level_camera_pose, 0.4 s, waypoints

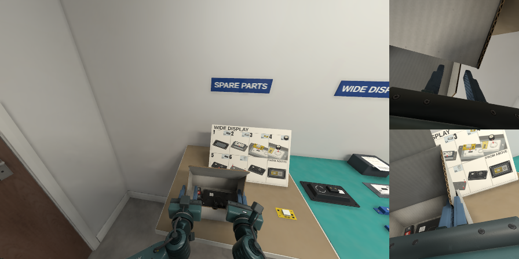R 188 488 355, 24 16 96, 97 6 -25, 2. L -21 488 375, 12 16 98, -99 5 11, 40. Base. Camera 605, 0 47 88, 100 0 0
R547622339524516596597506475002 L495622344512516598401505511040 B500500500

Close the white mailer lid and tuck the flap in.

R547623339525516596597504474000 L485617332518524595402497519040
